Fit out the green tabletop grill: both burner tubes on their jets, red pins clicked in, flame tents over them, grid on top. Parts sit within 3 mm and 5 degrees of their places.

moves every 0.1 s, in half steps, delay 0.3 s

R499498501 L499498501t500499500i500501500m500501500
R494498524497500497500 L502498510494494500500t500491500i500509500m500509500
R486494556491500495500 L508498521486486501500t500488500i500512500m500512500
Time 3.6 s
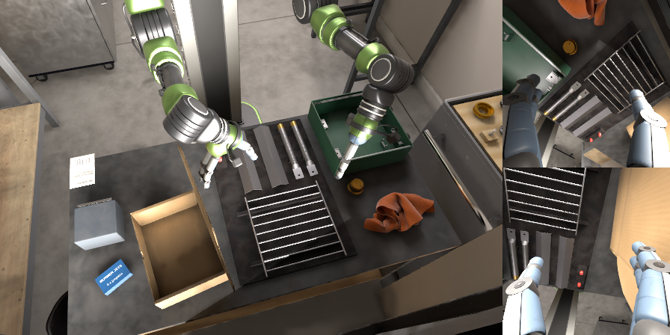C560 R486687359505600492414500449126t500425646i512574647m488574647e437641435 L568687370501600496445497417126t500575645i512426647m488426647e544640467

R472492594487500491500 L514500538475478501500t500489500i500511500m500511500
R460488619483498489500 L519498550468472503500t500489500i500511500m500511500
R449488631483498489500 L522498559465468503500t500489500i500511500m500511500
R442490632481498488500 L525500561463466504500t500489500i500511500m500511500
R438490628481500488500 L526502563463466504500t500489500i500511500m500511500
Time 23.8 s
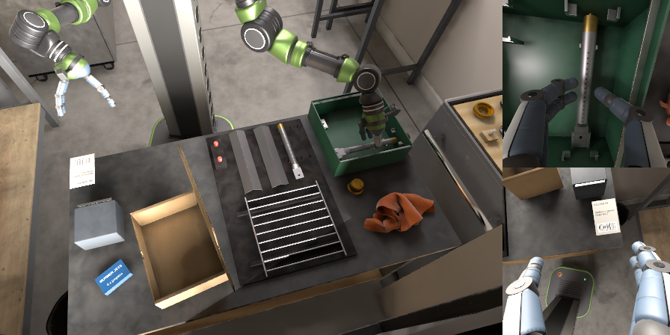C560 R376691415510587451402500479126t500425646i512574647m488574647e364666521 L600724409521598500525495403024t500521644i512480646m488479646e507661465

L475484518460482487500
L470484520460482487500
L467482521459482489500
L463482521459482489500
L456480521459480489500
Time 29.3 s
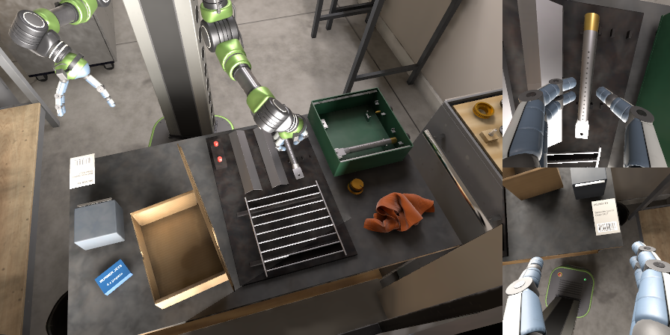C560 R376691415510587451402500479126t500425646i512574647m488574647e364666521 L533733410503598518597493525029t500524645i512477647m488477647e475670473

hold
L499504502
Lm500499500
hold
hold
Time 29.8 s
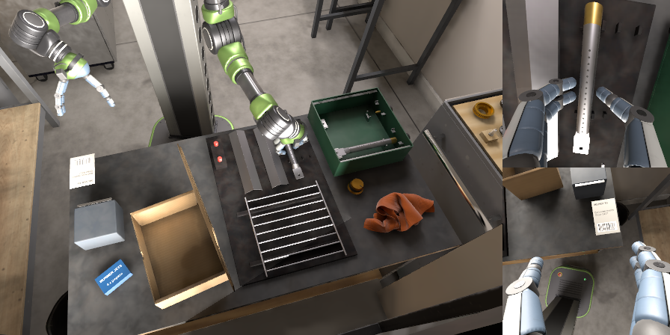C560 R376691415511587451402500479126t500425646i512574647m488574647e364666521 L533739410500598519597495525029t500524645i512477647m488478646e477670470

Lt500492500i500509500m500507501
Lt500488500i500512500m500510501
Lm500510501
Lt500501500m500505500
Lt500494498i500505498m500503499
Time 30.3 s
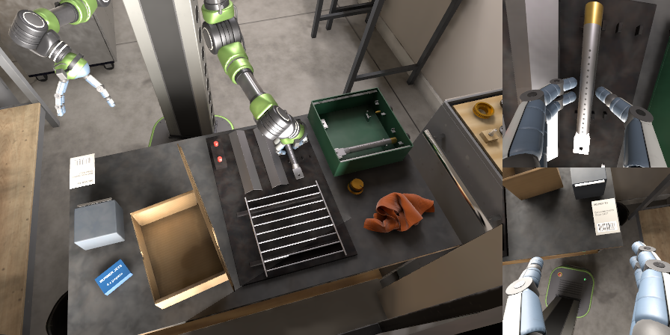C560 R376691415511587451402500479126t500425646i512574647m488574647e364666521 L533739410500598519597495525020t500519646i512482647m488481646e477670470

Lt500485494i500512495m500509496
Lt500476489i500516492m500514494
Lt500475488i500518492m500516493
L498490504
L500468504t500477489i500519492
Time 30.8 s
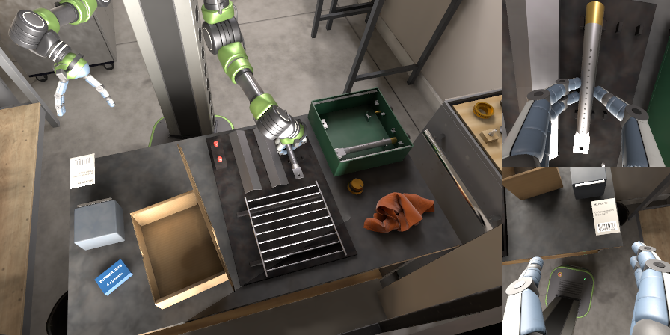C560 R376691415511587451402500479126t500425646i512574647m488574647e364666521 L533739410500598519597495525016t500518646i512485647m488484646e477670470

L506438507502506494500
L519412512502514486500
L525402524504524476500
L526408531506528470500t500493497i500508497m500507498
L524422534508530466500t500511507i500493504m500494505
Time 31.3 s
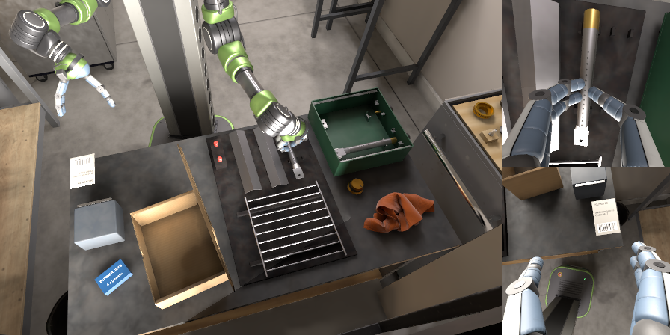C560 R376691415510587451402500479126t500425646i512574647m488574647e364666521 L534733411502598520597493524000t500503640i512495643m488492643e477670471

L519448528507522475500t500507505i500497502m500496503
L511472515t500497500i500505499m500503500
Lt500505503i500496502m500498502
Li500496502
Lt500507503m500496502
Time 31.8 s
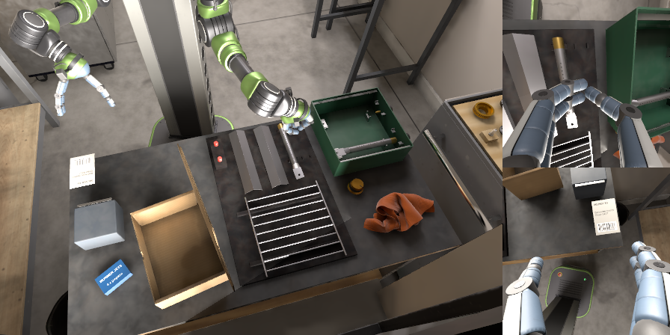C560 R376691415510587451402500479126t500425646i512574647m488574647e364666521 L540717416524595521596474506000t500507643i512493645m488491645e472671480

L497502501t500507501i500493501m500494501
L494512498494496504500t500514500i500486500m500486500
L490524493490492509500i500487500
L488534488484488513500
L486538487484486513500
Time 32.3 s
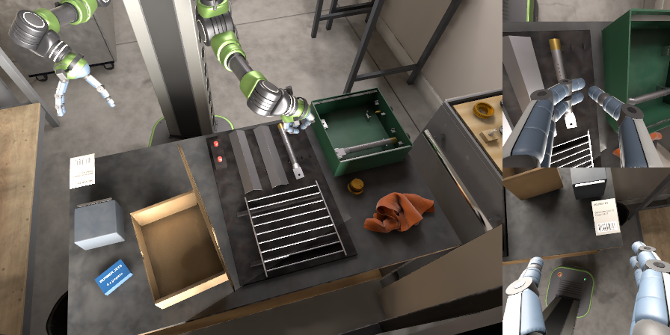C560 R376691415510587451402500479126t500425646i512574647m488574647e364666521 L540717416525594521596473505008t500513646i512488647m488488647e471671481

L486538487484486513500
L486538487484488513500
L486538487483488514500
L486540487483488514500
L488540488484488513500
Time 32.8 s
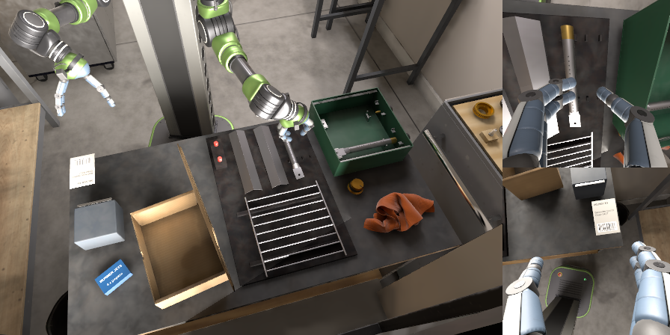C560 R376691415510587451402500479126t500425646i512574647m488574647e364666521 L537724413516598513597482515030t500524645i512477647m488477647e472671480

L489540491485490511500
L492540494491492507500
L494540498494494504500
L496538498
L497534501
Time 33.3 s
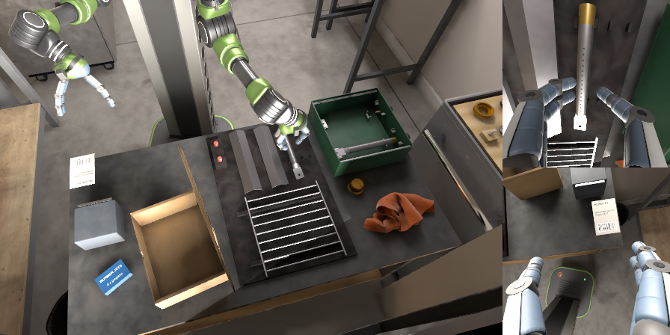C560 R376691415510587451402500479126t500425646i512574647m488574647e364666521 L534733410506600503597493525031t500524645i512477647m488477647e472671480

L499522502
hold
L499504502
hold
hold
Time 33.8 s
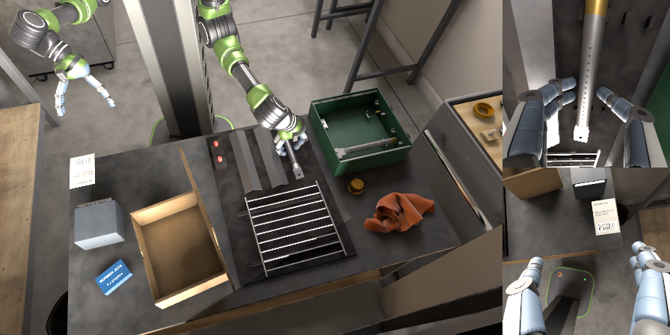C560 R376691415510587451402500479126t500425646i512574647m488574647e364666521 L534739410505600502596495527030t500524645i512477646m488477646e473671479

L499502502t500495500i500504500m500504500
L501494503t500488500i500511500m500511500
L501474503500502500500t500488500
L504450502501504498500t500498500i500501500m500501500
L511424500500512489500t500495497i500503498m500503498
L519410497502520481500t500486492i500509495m500509495
L524410499504528471500t500477489i500518493m500518493
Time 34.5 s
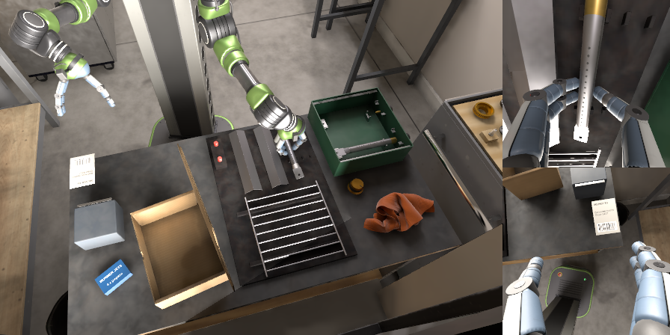C560 R376692415510587451402500479126t500425646i512574647m488574647e364666521 L534739410505600501596495526018t500518646i512483647m488483647e473671479

L527420503505530467500
L528436505505530463500t500508505i500496503m500496503
L529448508506528461500t500512507i500493504m500493504
L528458510504528460500t500502502i500500501m500500501
L523470508503520468500t500503503i500499502m500499502
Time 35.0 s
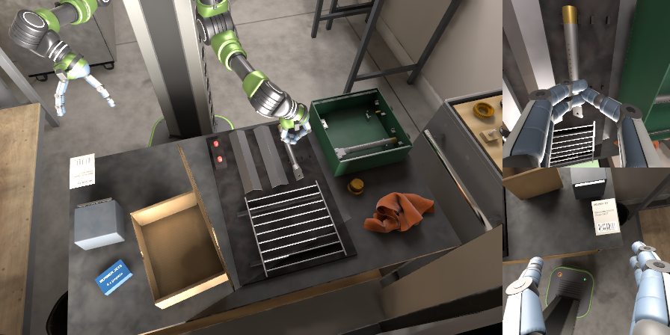C560 R376691415510587451402500479126t500425646i512574647m488574647e364666521 L538723409518598501597482513000t500501638i512494642m488494642e471671483

Lt500496498i500503499m500503499
Lt500504503i500499502m500499502
Lt500503501
hold
L496506500500496504500t500511500i500490500m500490500
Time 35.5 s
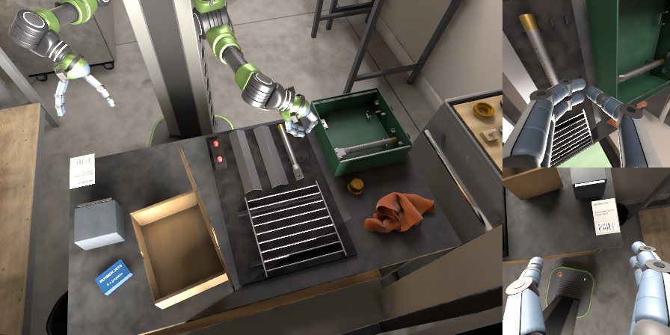C560 R376691415510587451402500479126t500425646i512574647m488574647e364666521 L544714411541591499591459496001t500509644i512490646m488490646e467671490

L489518500499490513500t500513500i500487500m500487500
L483530499498486519500
L478538500496482524500
L477542499495480526500
L477542497495478526500
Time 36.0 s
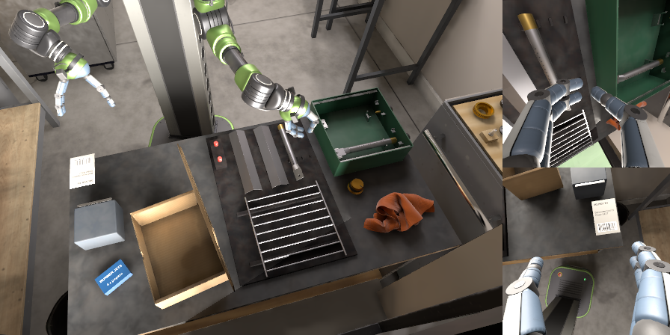C560 R376691415510587451402500479126t500425646i512574647m488574647e364666521 L543715411540592500592460497017t500518645i512484647m488484646e468671489

L477542497497478527500
L475542498497478527500
L477542499497480527500
L477544499496480524500
L483544499498484521500
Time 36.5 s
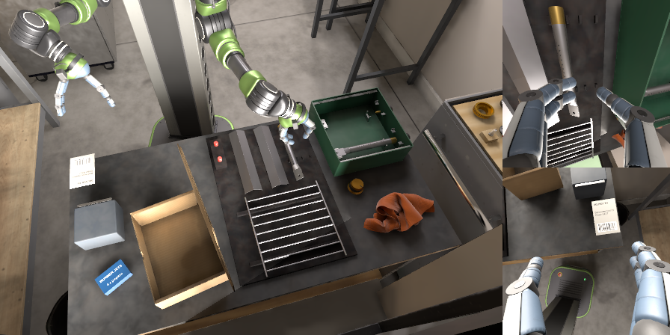C560 R376691415510587451402500479126t500425646i512574647m488574647e364666521 L539724410523597502597477512030t500524645i512477647m488477647e470671484

L487544499498490514500
L493542501499494508500
L495540502
L497532501
L499520502
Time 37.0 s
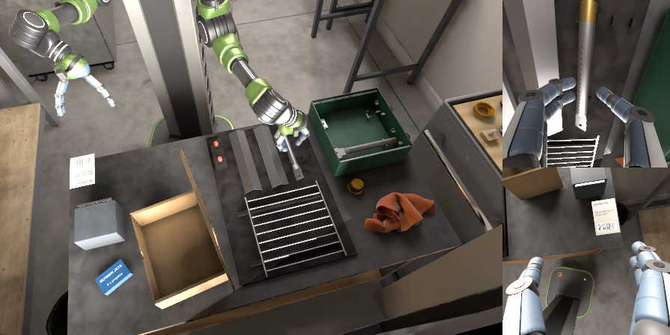C560 R376691415510587451402500479126t500425646i512574647m488574647e364666521 L534733409506600502597493524030t500524645i512477647m488477647e472671480

hold
hold
hold
Lt500497500i500505500m500505500
Lt500489500i500512500m500512500
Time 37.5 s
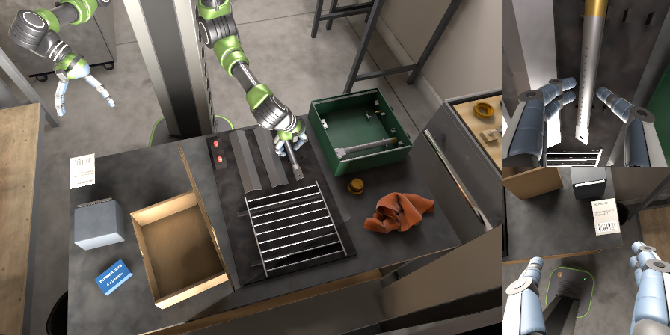C560 R376691415510587451402500479126t500425646i512574647m488574647e364666521 L534739409505600501597495526030t500524645i512477647m488477647e473671479

Li500512500m500512500
Lt500499499i500502499m500502499
Lt500493497i500506497m500506497
Lt500484492i500512494m500512494
Lt500478490i500516493m500516493
hold
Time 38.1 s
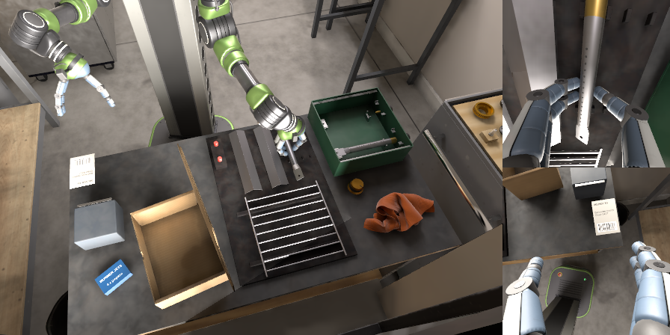C560 R376691415510587451402500479126t500425646i512574647m488574647e364666521 L534739409505600501597495525019t500519646i512483648m488483648e473671479

Li500516494m500516494
hold
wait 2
L499474502
L501452503501502498500
L507426503502510490500
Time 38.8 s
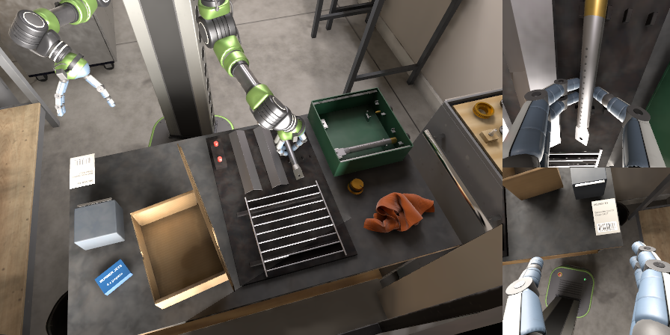C560 R376691415510587451402500479126t500425646i512574647m488574647e364666521 L534740409505600501597495525016t500517644i512484646m488484646e473671479

L515416504506518481500
L525412508508522471500
L535414515509524465500
L547424522508522462500
L557432529507522459500
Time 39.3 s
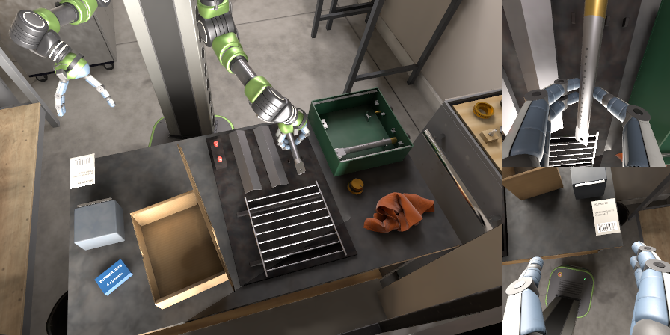C560 R376691415510587451402500479126t500425646i512574647m488574647e364666521 L535728410511599503597488519016t500517644i512484646m488484646e472671481

L568444535505520459500
L574452540505518457500
L579462545503518458500
L582468548503520458500
L582476548502522460500
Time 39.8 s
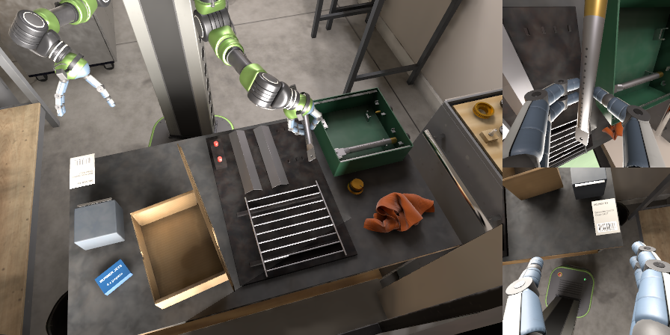C560 R376691415510587451402500479126t500425646i512574647m488574647e364666521 L547714414538592503592462503016t500517644i512484646m488484646e468671487

L581482550504526460500
L578490553504530465500
L574494556503534468500
L570498560502538475500
L565502562502540481500
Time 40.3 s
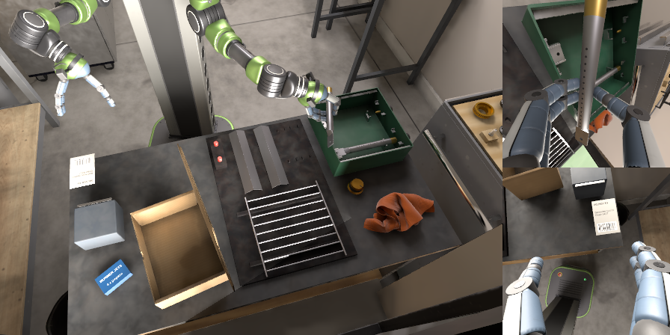C560 R376691415510587451402500479126t500425646i512574647m488574647e364666521 L565708424563578498577437489016t500517644i512484646m488484646e463671493

L548504555502534490500
L531502544502524496500
L522492531502518496500
L519488526502514496500
L517494527502512501500
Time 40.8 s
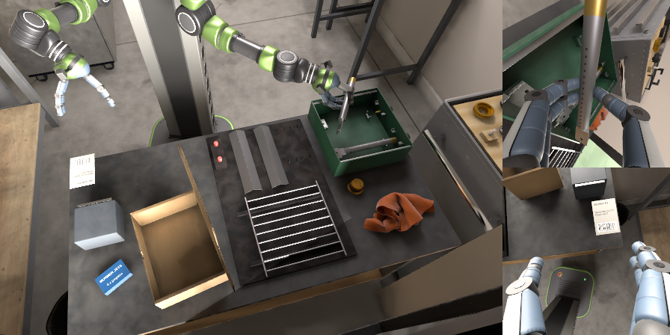C560 R376691415510587451402500479126t500425646i512574647m488574647e364666521 L579708435571568481561427469016t500517644i512484646m488484646e454669493

L513500530502512505500
L513502531504512506500
L517496546507518509500
L521494568511526515500
L518494584517530522500
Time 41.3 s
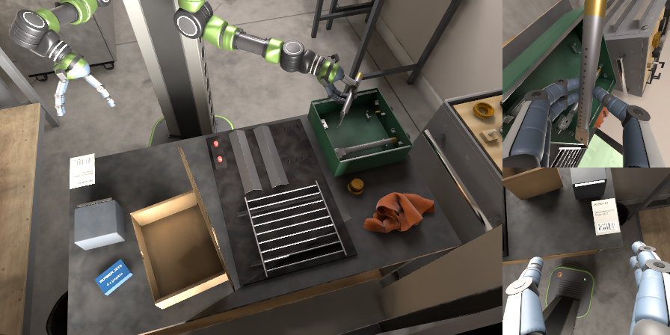C560 R376691415510587451402500479126t500425646i512574647m488574647e364666521 L582707441568568475558428462016t500517644i512484646m488484646e453670490

L508498588520530530500
L499500580524528534500
L492500569526524535500
L488498554531522535500
L485496541532520533500
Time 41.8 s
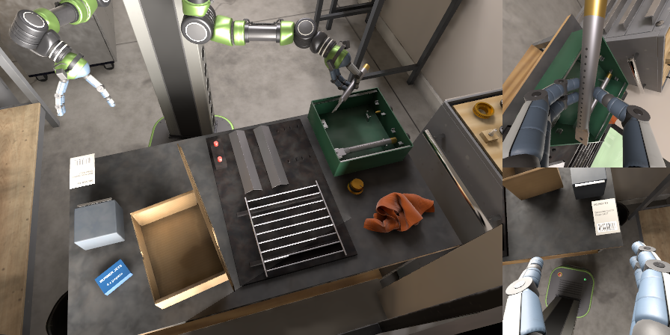C560 R376691415510587451402500479126t500425646i512574647m488574647e364666521 L585707454554579471559440446016t500517644i512484646m488484646e458670485

L485492526534520532500
L485490515535520530500
L488488503536520528500
L492484492536520528500
L497484481537518526500
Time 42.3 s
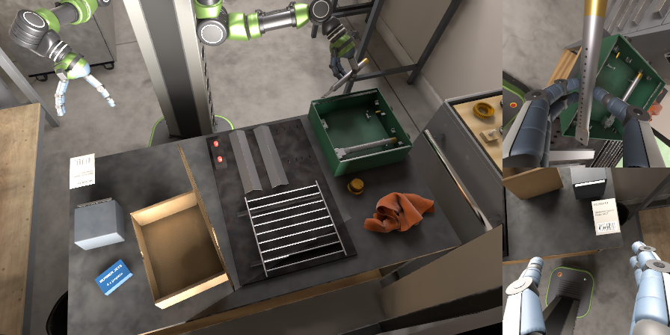C560 R376691415510587451402500479126t500425646i512574647m488574647e364666521 L582707464530594483560468427016t500517644i512484646m488484646e469671484

L501482472537518525500
L505484459538518523500
L510486450538520523500
L516492437537520525500
L522498429537522525500
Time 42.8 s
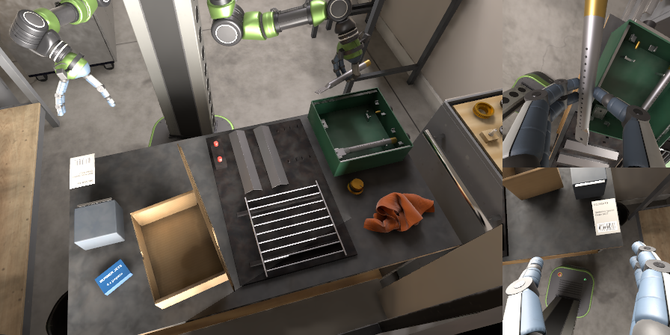C560 R376691415510587451402500479126t500425646i512574647m488574647e364666521 L581705462510599506552500415016t500517644i512484646m488484646e481671483

L526508420537522526500
L529518417534522528500
L523530425528520525500
L520536439521516522500
L510532461513512514500
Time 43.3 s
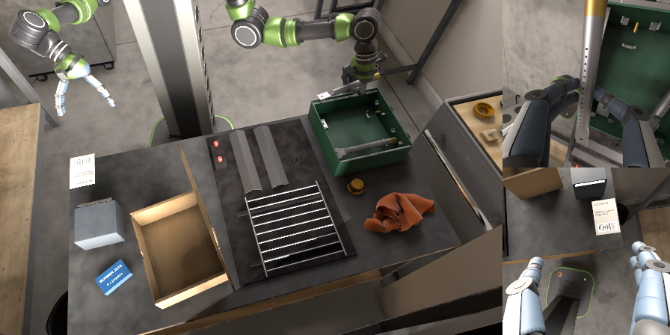C560 R376691415510587451402500479126t500425646i512574647m488574647e364666521 L585705448496594532536532412016t500517644i512484646m488484646e499666475

hold
hold
L497498501500500500500
hold
hold
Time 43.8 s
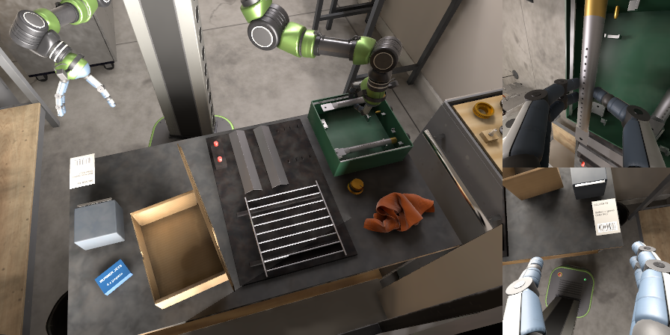C560 R376691415510587451402500479126t500425646i512574647m488574647e364666521 L588711438488588545523547415016t500517644i512484646m488484646e512659465

L498524504494500498500
L500550504493502497500
L498574506493502497500
L498580506
L497578503
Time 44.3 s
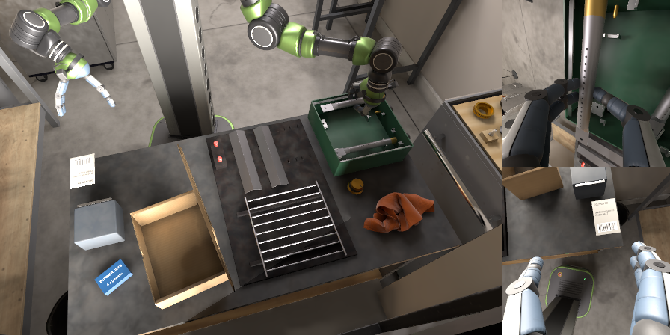C560 R376691415510587451402500479126t500425646i512574647m488574647e364666521 L588713438488589544523546414016t500517644i512484646m488484646e512659464

L495570502
L496554500
L496538500
L497524501
L499514502
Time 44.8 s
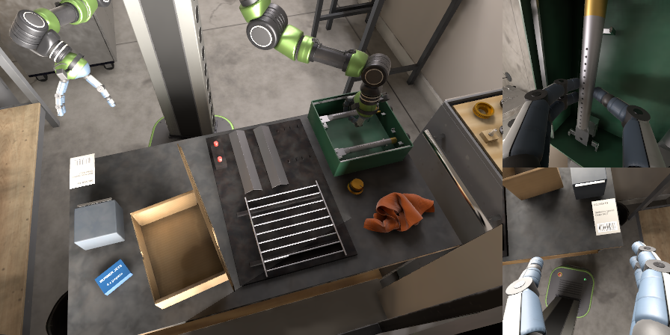C560 R376691415510587451402500479126t500425646i512574647m488574647e364666521 L588729439489590543523544413016t500517644i512484646m488484646e512659466

L501506503
L503502503
L507498503
L511498505
L515498506
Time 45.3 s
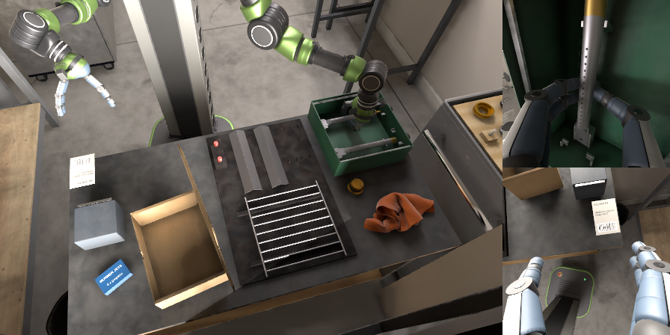C560 R376691415510587451402500479126t500425646i512574647m488574647e364666521 L588734439489590542523544413016t500517644i512484646m488484646e512659465

L513498505
L511498505
hold
L503498503
hold
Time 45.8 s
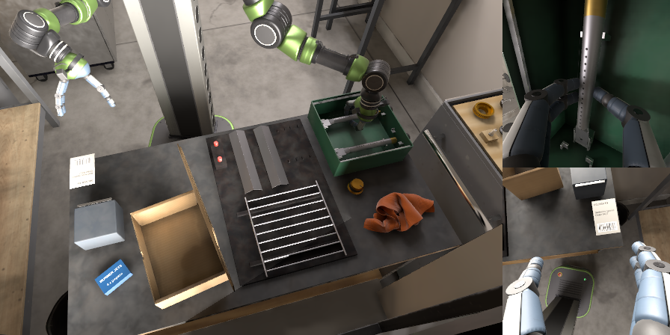C560 R376691415510587451402500479126t500425646i512574647m488574647e364666521 L591734439489590542523544413016t500517644i512484646m488484646e515658465

hold
hold
L484498497
L470498494
L470498494
L479498498
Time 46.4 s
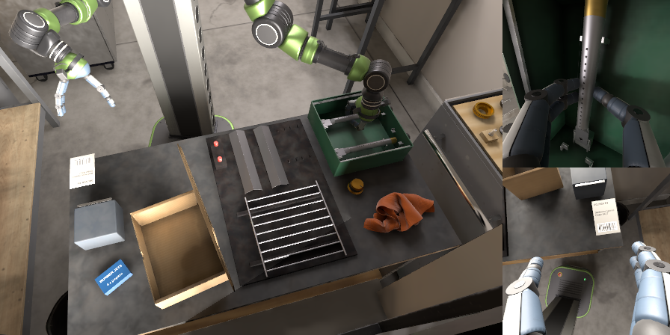C560 R376691415510587451402500479126t500425646i512574647m488574647e364666521 L591734440489590542523544413016t500517644i512484646m488484646e516657465

hold
hold
hold
L503498503
L507498503t500481492i500517493
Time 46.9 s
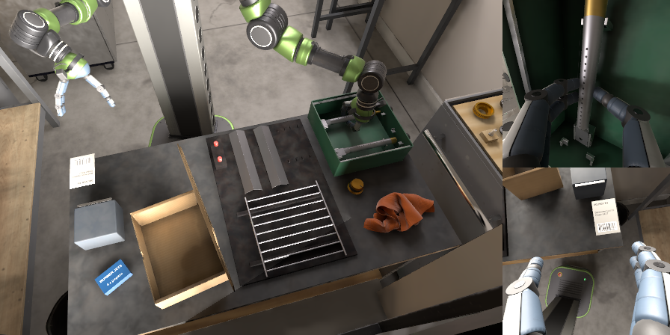C560 R376691415510587451402500479126t500425646i512574647m488574647e364666521 L587734439490590542523544413016t500517644i512484646m488484646e512659465

L511498505
L513498505
L515498506
L513498505
L511498505
hold
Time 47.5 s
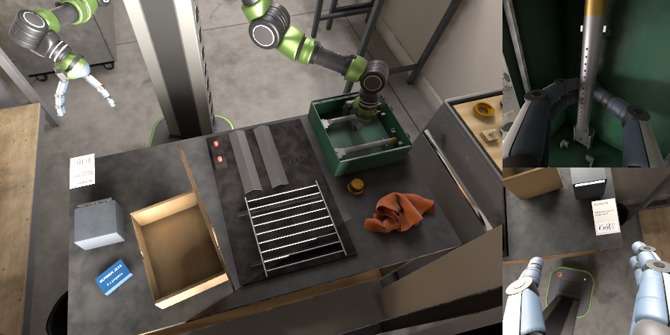C560 R376691415510587451402500479126t500425646i512574647m488574647e364666521 L589734439489590542523544413016t500517644i512484646m488484646e513658465

hold
hold
L499498502
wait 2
Lt500490496i500509497m500508497
Lt500501500i500501500m500501500
L499500502t500502500i500499500m500499500
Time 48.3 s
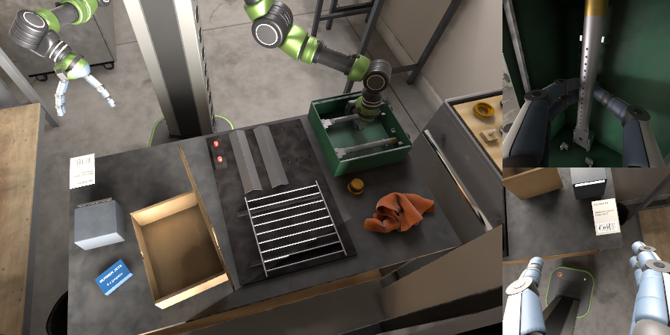C560 R376691415510587451402500479126t500425646i512574647m488574647e364666521 L591734440489590542523544413016t500517644i512484646m488484646e516657465

Lt500502500i500497500m500497500
Lt500503500i500496500m500496500
Lt500506500i500492500m500492500
Lt500507501
Lt500505501
Li500497500
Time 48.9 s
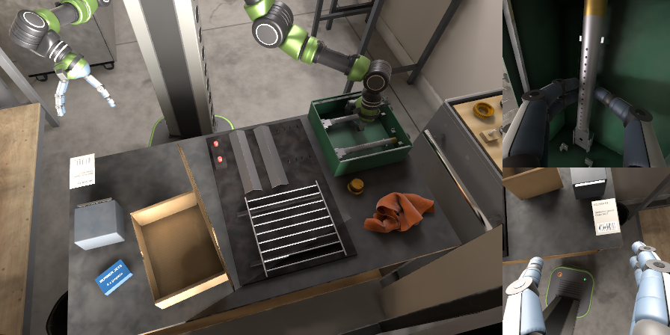C560 R376691415510587451402500479126t500425646i512574647m488574647e364666521 L591734440489590542523544413023t500521644i512481646m488481646e516657465

hold
Lm500499500
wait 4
L497496501
L497476501
L497444501
L496410500499500497500
L488388497497502497500
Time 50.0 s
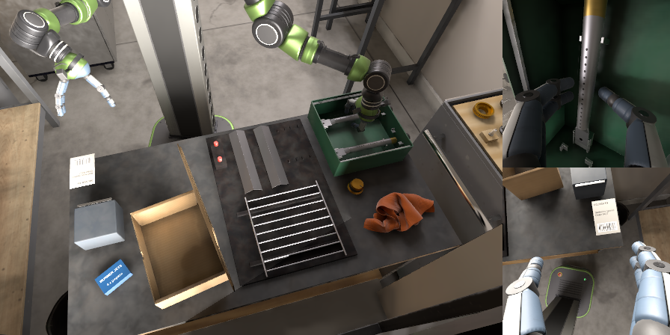C560 R376691415510587451402500479126t500425646i512574647m488574647e364666521 L591734440489590542523544413035t500527645i512474646m488474646e516657465

L466396488491506492500
L435424474480512485500
L403456463472516479500
L382472456466520477500
L372476454466522477500
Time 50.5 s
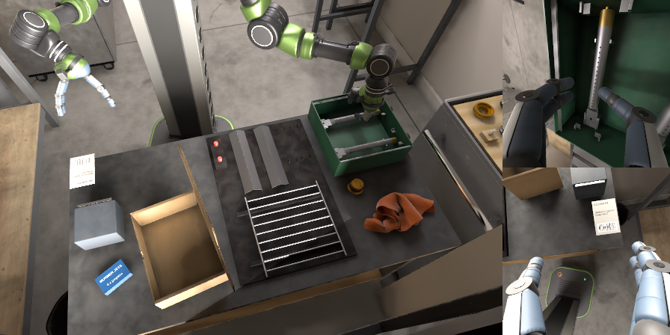C560 R376691415510587451402500479126t500425646i512574647m488574647e364666521 L590718439492591541523541412036t500527645i512474646m488474646e511660466

L368478452468522478500
L367484450470522479500
L366490447474522480500
L367498445477522483500
L369506444480522487500
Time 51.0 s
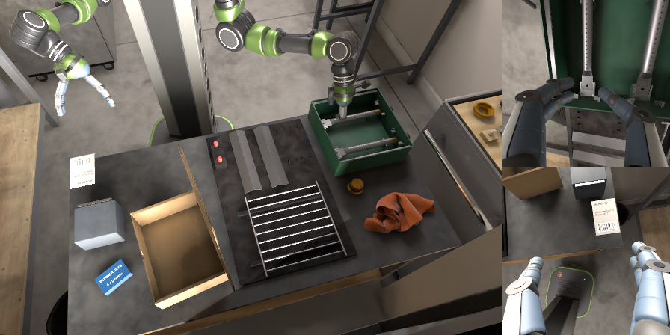C560 R376691415510587451402500479126t500425646i512574647m488574647e364666521 L568710429511597520515518403036t500527645i512474646m488474646e485670476

L370514442482522490500
L373518441488522493500
L373518441493522497500
L373516441498522499500
L372516443501522503500
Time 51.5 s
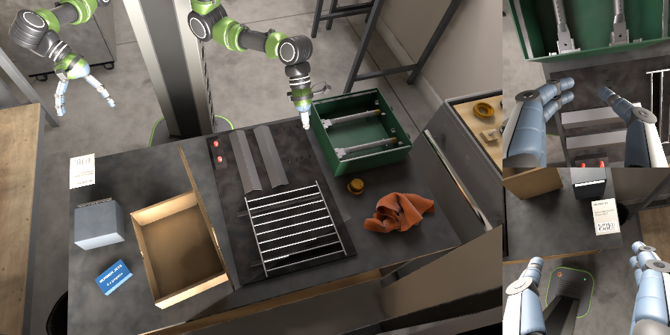C560 R376691415510587451402500479126t500425646i512574647m488574647e364666521 L539711416525597500499500400036t500527645i512474646m488474646e461670492

L371514445506522502500
L368514452505520504500
L364514462505520504500
L363518479500520504500
L362520493495520507500
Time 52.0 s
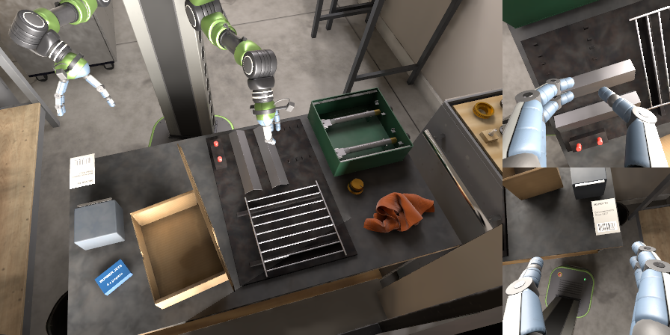C560 R376691415510587451402500479126t500425646i512574647m488574647e364666521 L515714405526597496485500401036t500527645i512474646m488474646e461670499

L364522514488520508500
L364524529483520510500
L375522538481520509500
L390520538483518510500
L421514532486512507500
